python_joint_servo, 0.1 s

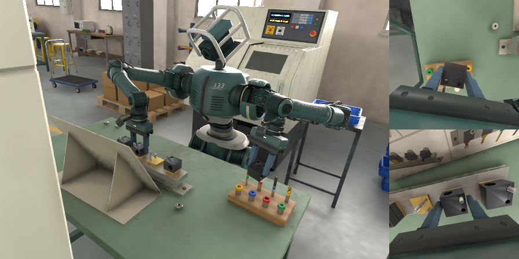R joints 105 32 -106 104 -79 80 69, 441 -110 99, 0 0 -100, 0 -100 0, 59. L joints 124 85 -107 116 -83 91 14, 396 385 183, 21 -7 -97, -30 -95 1, 50. Torso joints 366. Base. Camera 1121 612 631, -76 -51 -41, -57 82 6
right.servo_j([1.829, 0.565, -1.843, 1.809, -1.386, 1.396, 1.201])
right.gripper.move(0.059)
left.servo_j([2.161, 1.476, -1.874, 2.018, -1.446, 1.584, 0.243])
left.gripper.move(0.050)
torso.move(0.366)
base.move(0.000, 0.000, 0.000)

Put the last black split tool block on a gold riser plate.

right.servo_j([1.829, 0.567, -1.843, 1.810, -1.386, 1.395, 1.201])
right.gripper.move(0.067)
left.servo_j([2.163, 1.475, -1.871, 2.018, -1.444, 1.588, 0.244])
left.gripper.move(0.038)
